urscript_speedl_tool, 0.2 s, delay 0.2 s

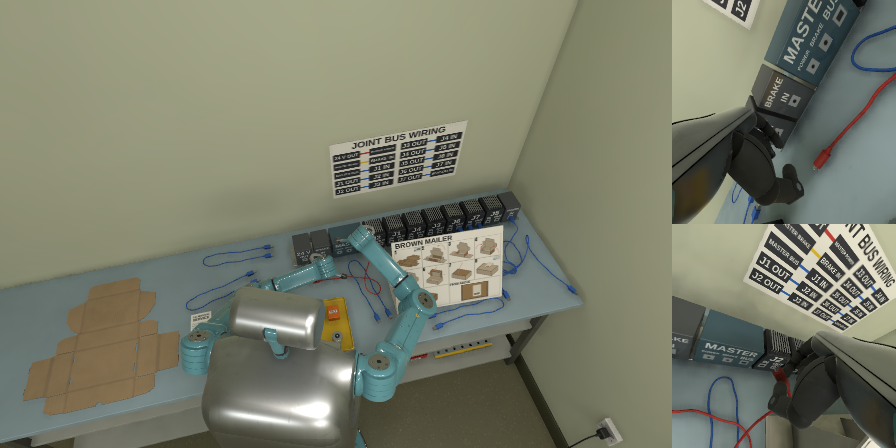R 43 1293 939, -4 100 3, 35 -1 94, 3, tips 18 34 107, 18 58 108, 6 45 63. L -167 1426 908, -34 94 -5, 15 0 -99, 16, tips 17 -25 106, 17 -69 108, 6 -44 75. Base. Camera 1492, -4 78 63, 100 5 0

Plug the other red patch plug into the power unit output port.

speedl(in_tool([0.000, 0.000, 0.000, 0.00, 0.00, 0.00]), a=5) # right
rq_move(255) # right
set_thumb([0.000, 0.000, 0.000]) # right
set_index([0.000, 0.000, 0.000]) # right
set_middle([0.000, 0.000, 0.000]) # right
speedl(in_tool([0.005, -0.002, 0.001, 0.00, 0.00, -0.02]), a=5) # left
rq_move(212) # left
set_thumb([0.000, 0.000, 0.000]) # left
set_index([0.000, 0.000, 0.000]) # left
set_middle([0.000, 0.000, 0.000]) # left
set_base([0.000, 0.000, 0.00])
